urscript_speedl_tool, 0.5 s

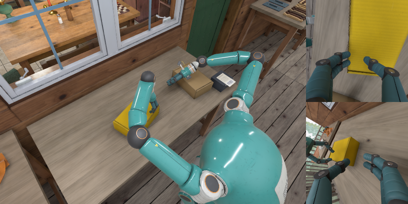R 143 868 840, -80 52 -30, 14 64 75, 32, tips 0 -26 145, 12 23 147, -12 23 148. L 9 878 645, 3 100 -2, -86 4 51, 31, tips 0 25 145, 12 -23 147, -12 -24 147. Base. Camera 1006, 3 79 62, 100 -4 0

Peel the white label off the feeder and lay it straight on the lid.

speedl(in_tool([0.032, 0.100, -0.135, -0.10, 0.29, 0.59]), a=5) # right
rq_move(185) # right
set_thumb([0.000, 0.002, -0.001]) # right
set_index([0.000, -0.002, -0.002]) # right
set_middle([0.000, -0.003, -0.002]) # right
speedl(in_tool([0.200, -0.053, -0.020, 0.04, -0.03, -0.44]), a=5) # left
rq_move(196) # left
set_thumb([0.000, 0.008, 0.004]) # left
set_index([0.000, -0.003, 0.004]) # left
set_middle([0.000, -0.003, 0.004]) # left
set_base([0.000, 0.000, 0.000])
